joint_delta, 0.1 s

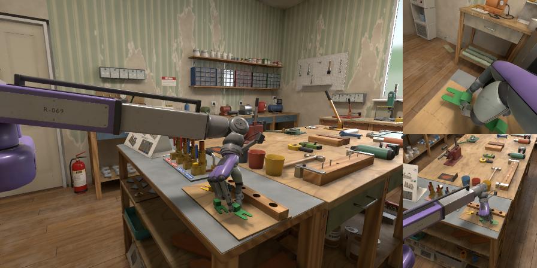R joints 29 82 218 -38 -104 156, 545 -438 46, 1 -43 -91, -100 -1 0, 0, tips 15 35 121, 15 64 122, 7 32 75, -8 29 68, -17 31 60. Torso joints 677. Base. Camera 167 -767 323, 62 77 -18, 78 -63 0

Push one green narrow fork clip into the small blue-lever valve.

R491501491496506490500t501505499i500497499m500500500r500500498l500500501 B500500500
